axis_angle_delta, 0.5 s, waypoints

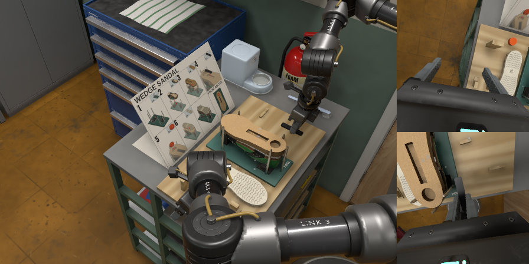R 427 -164 174, 13 -1 -99, -10 -99 -1, 15. L 579 271 168, 39 -4 -92, -11 -99 0, 98. Base. Camera 251 726 1096, 36 -56 -74, -85 -53 0

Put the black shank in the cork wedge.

right position: 7.3 5.9 1.2; rotation: 0.08 0.88 -0.46 2.1; gripper: 0.0
left position: 0.0 0.0 -0.1
base: 0.0 0.0 0.0
